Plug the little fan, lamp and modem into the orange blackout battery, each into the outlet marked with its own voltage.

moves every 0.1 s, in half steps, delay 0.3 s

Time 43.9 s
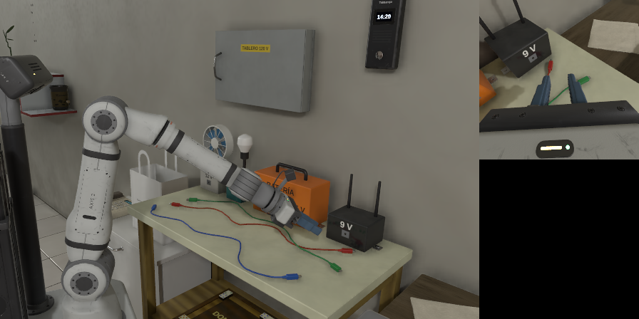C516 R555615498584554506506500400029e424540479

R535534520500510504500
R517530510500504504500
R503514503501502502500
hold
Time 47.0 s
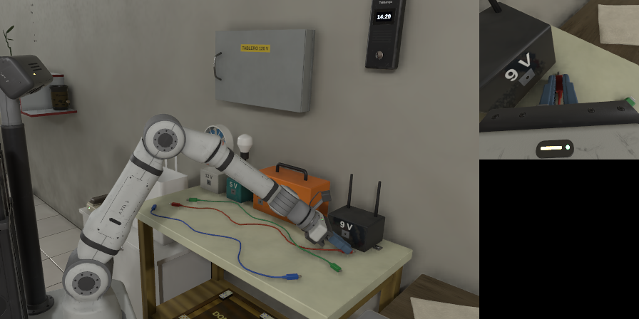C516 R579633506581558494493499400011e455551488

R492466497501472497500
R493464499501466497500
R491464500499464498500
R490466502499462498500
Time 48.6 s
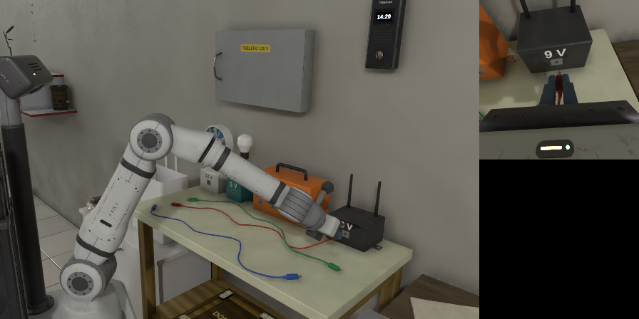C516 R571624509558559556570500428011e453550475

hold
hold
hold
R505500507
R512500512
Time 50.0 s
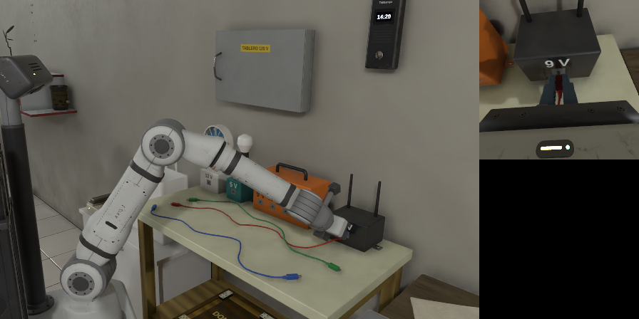C516 R575626514557559558571500430011e458552477

R515500515
R515500515
hold
hold
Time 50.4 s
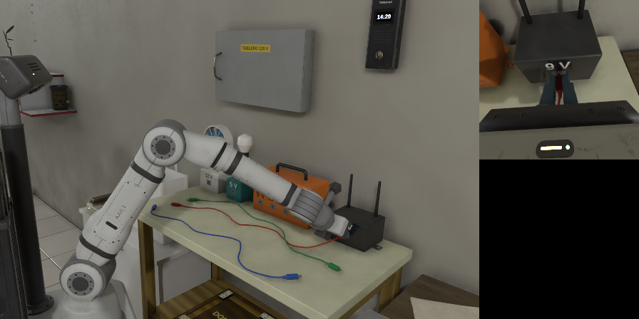C516 R576625515557559557571500430011e459553478

R512500512
R515500515
hold
hold
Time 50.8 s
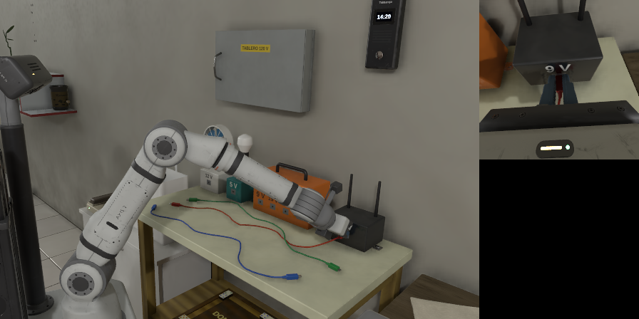C516 R577625516557559557571500430011e459553478

R508500508
R500500500
R497500499
hold
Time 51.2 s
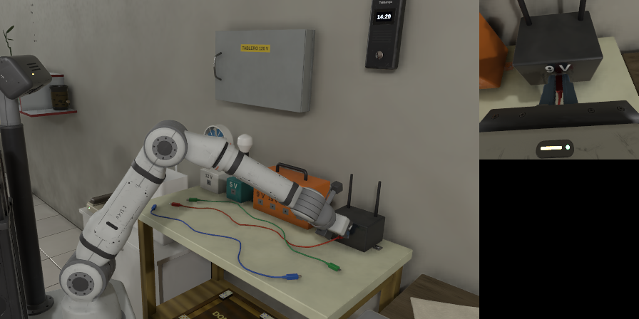C516 R577625516556559557571500430011e459553478

hold
R499500498500498500519
hold
hold
hold
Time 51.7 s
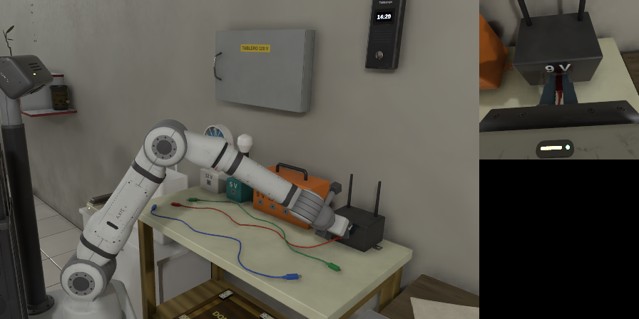C516 R577626516558558558571500429011e459553478

hold
hold
R497498499
R493488494
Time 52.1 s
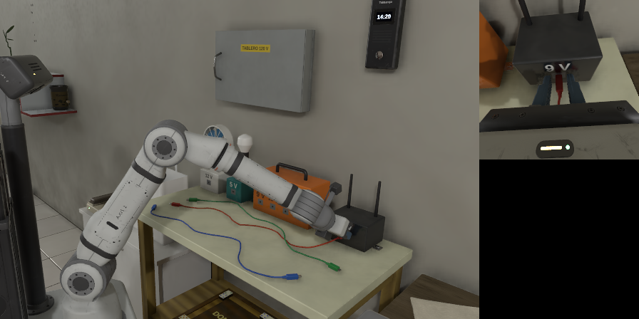C516 R576626516557558558572500430030e459553477

R488478488500502500500
R482468479502510499500
R478464475502518499500
R480472474501530497500
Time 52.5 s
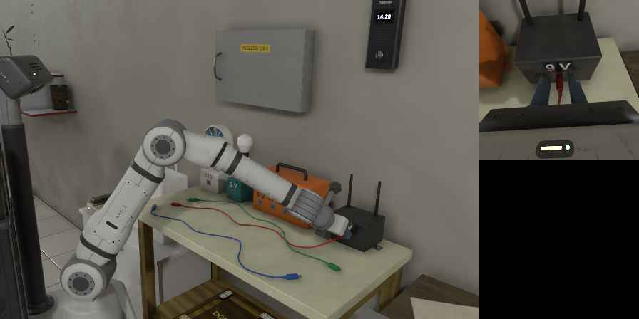C516 R576624515557558558571500430030e458553477

R483482477500536496500
R486492482500540496500
R486494482501540497500
R488498481501542497500
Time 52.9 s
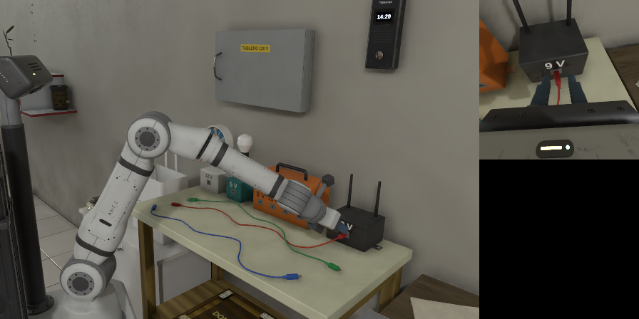C516 R572618510566557549560500420030e450548477

R487498480501540497500
R487498480502540499500
R487498480502540499500
R488500481500542500500
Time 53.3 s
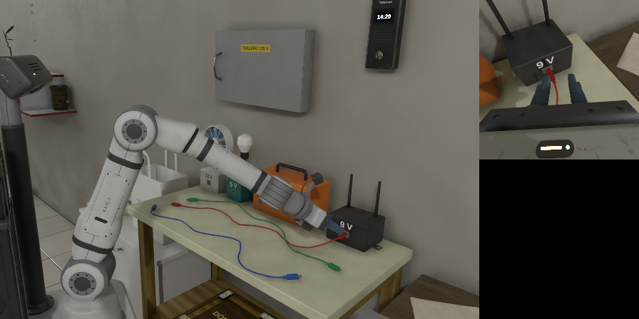C516 R569618506579555529535499406030e442545479

R487502480498542501500
R487500480501540502500
R487500480502540504500
R487500480502540504500
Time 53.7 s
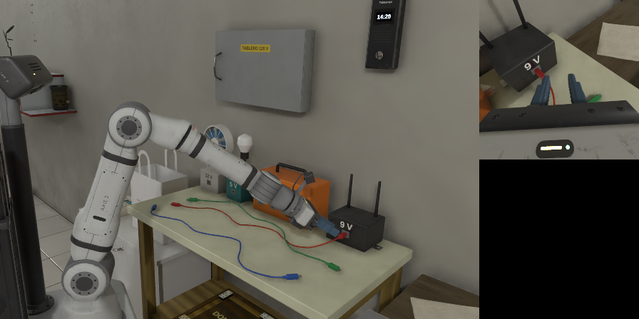C516 R566618501584555503503500400030e437543482

R485502480500540504500
R485502480500540504500
R487504480502542504500
R488506481501542502500
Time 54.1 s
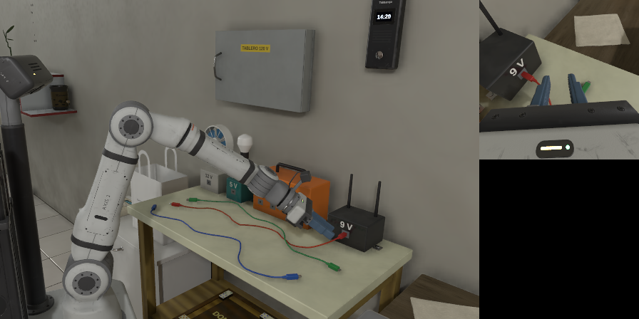C516 R563618497580557480476501403030e437543485

R488506481501540502500
R488508481499540503500
R488512481501540502500
R489516485501538502500
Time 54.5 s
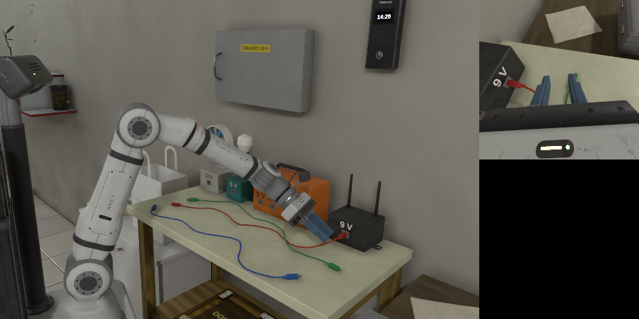C516 R560619493570559459449501414030e441545488

R490516487500534500500
R494518492500524500500
R497518497500516500500
R498512496
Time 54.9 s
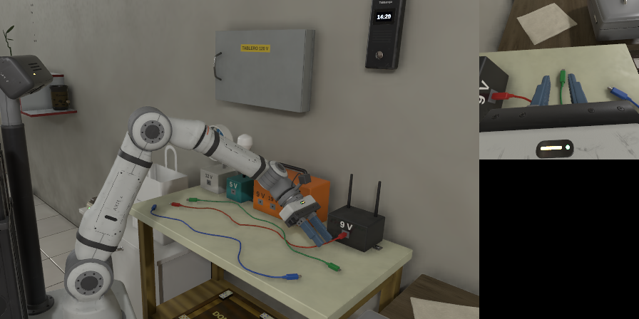C516 R558622490556560443428500430030e447548492

hold
hold
hold
hold
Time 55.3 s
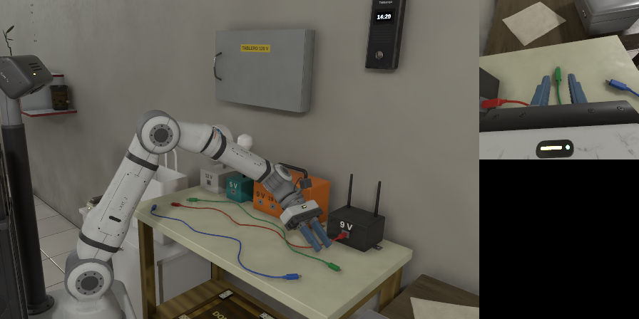C516 R557624489551560439423500436030e450550493

R508500492
R515502485
R526512474
R530522469
R527532473
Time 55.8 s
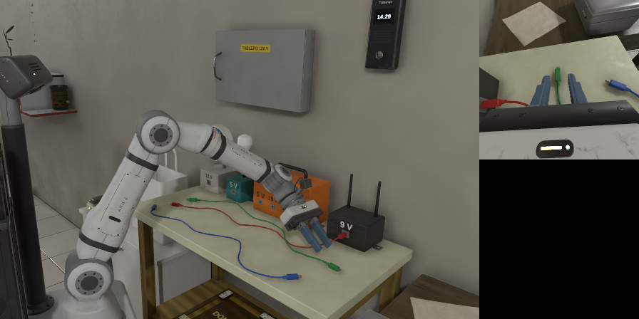C516 R558624489552560439424500436030e450550493

R517536484
R506532493
R501524497
R500512500
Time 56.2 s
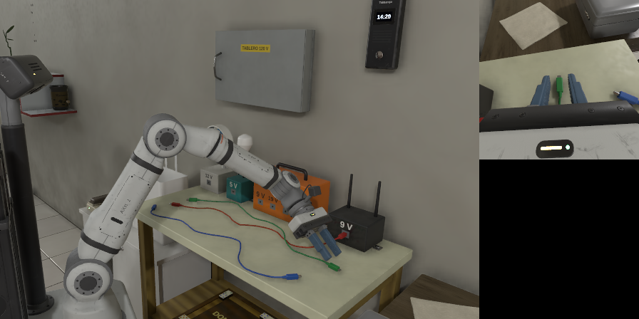C516 R564629483551560439424500436030e456553492

hold
hold
hold
hold
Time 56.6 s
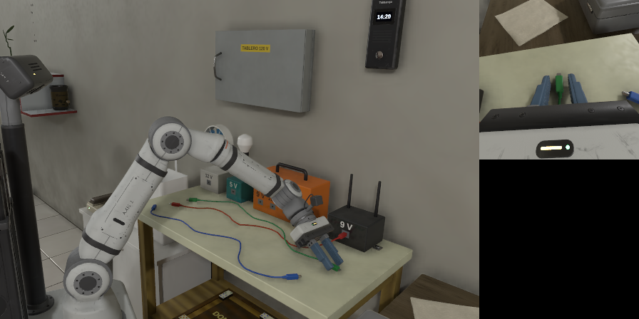C516 R564634483552560439424500436030e458554492

R500500500500500500470
hold
hold
hold
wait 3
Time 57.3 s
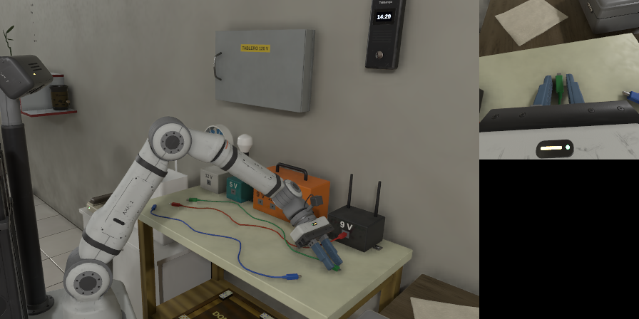C516 R564634483552560439424500436015e458554492

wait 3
R495486504
R490472513500498500500
R478460534499494498500
R464458553499486498500
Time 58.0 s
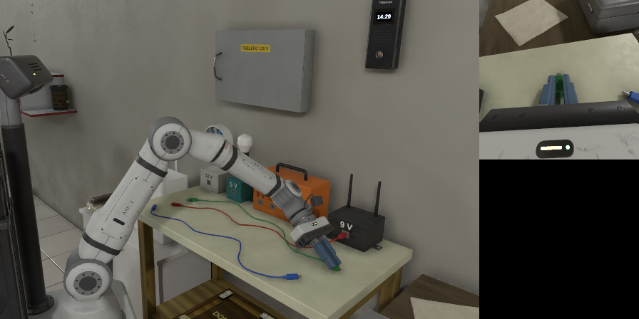C516 R564634483552560439424500436012e458554492

R450458570500476500500
R442462577501466502500
R442470582501462502500
R442476582501462502500
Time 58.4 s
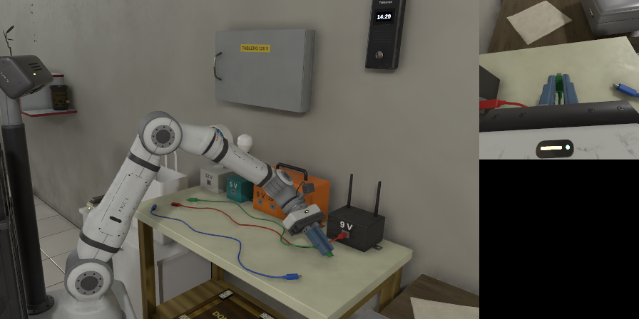C516 R557625492558559444430500429012e448549493

R444482581500462500500
R444484581500460500500
R442488582500460500500
R442488582500460500500
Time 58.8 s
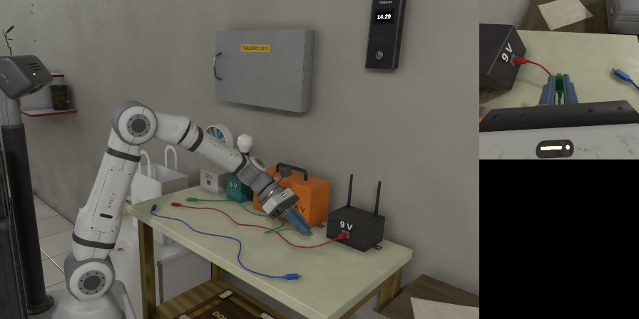C516 R545620509570559461451500413012e433543491

R443492584502460499500
R442494582502460499500
R442496582500462500500
R442496582500462500500
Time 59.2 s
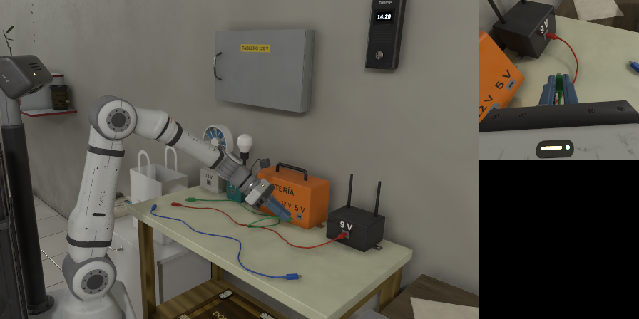C516 R534617525579559482477500403012e422540487

R442498582500460500500
R440502583500460500500
R440502583502460499500
R442504582502460499500
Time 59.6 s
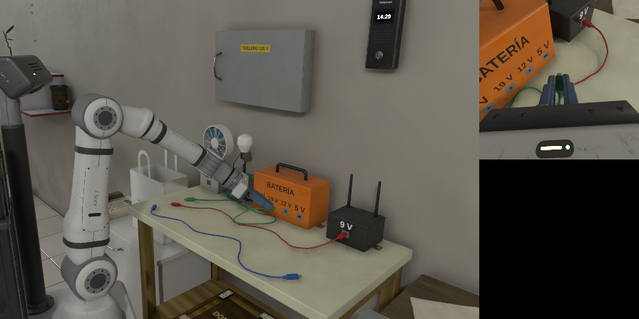C516 R523617540581558501501500400012e416539485

R441504580502460499500
R440506583500460500500
R440508583500460500500
R442510582501460502500
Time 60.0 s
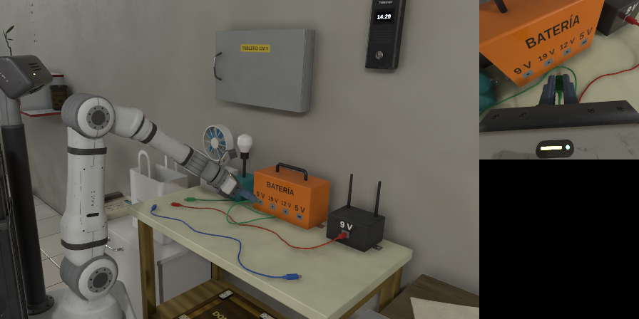C516 R511617556578558523529500404012e412538482

R443514584501460502500
R442516586499462503500
R447520584499468503500
R457522577499474503500
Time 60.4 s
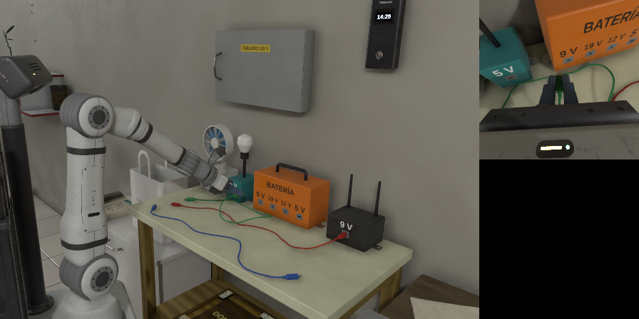C516 R497619575567558546557500418012e412538483

R476522561499484503500
R491520539498492501500
R499512518498498501500
R501504506
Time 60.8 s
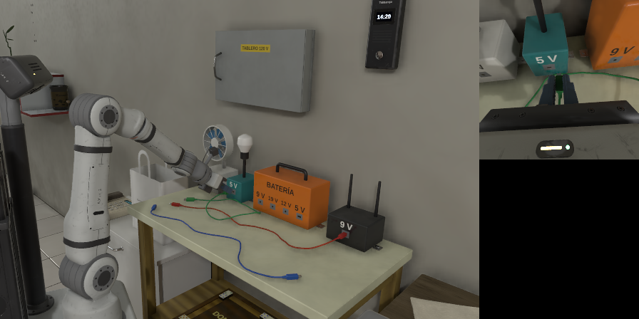C516 R489623589557559557570500429012e414539488

hold
hold
hold
hold
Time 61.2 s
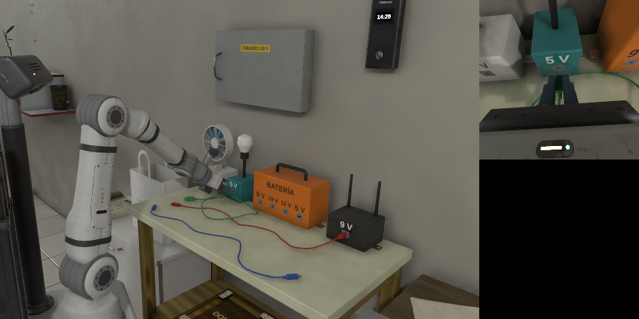C516 R488625593556560557571500430012e416540492

hold
hold
hold
R503502503
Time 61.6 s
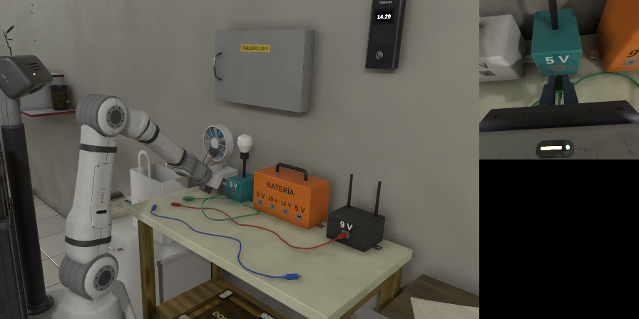C516 R488625593556560557571500430012e416540492

R504504505
R508504508
R508502508
R508502508
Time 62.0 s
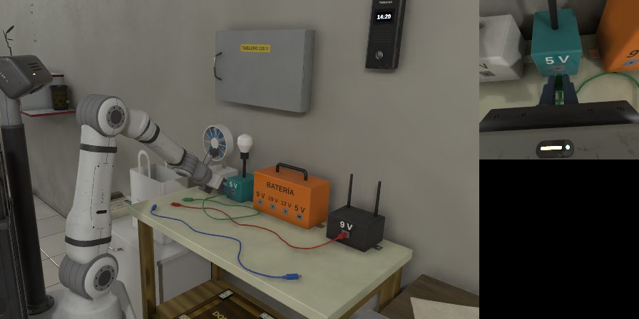C516 R489626593556560557571500430012e417540493

R508500508
R508498508
R508500508
R508500509
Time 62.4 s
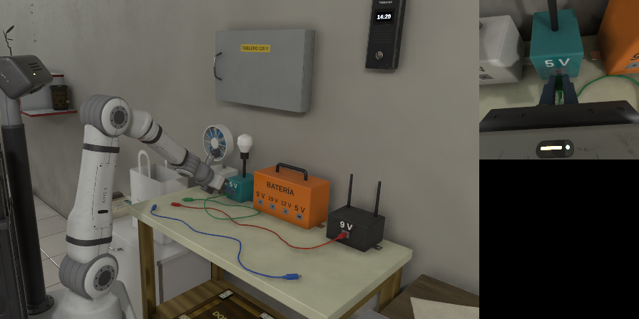C516 R490626595556560557571500430012e418541495

R511500510
R515500513
R515500515
R515500513
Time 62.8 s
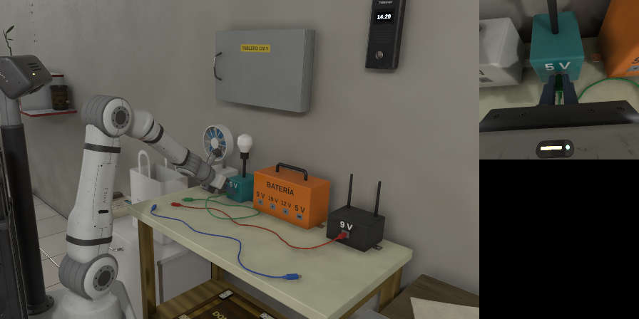C516 R491626596556560557571500430012e419541496

hold
R511500510502500499500
hold
hold
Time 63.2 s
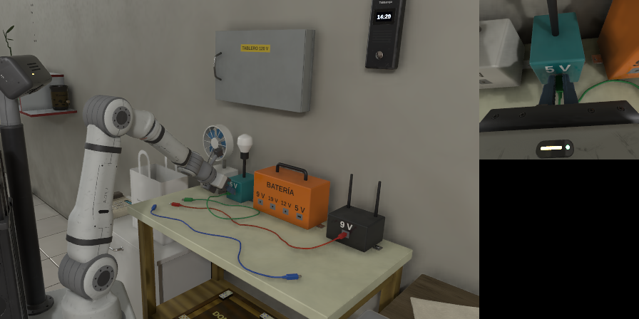C516 R492626597556561557572500430012e419541497

hold
R506500504
R499500498
hold
hold
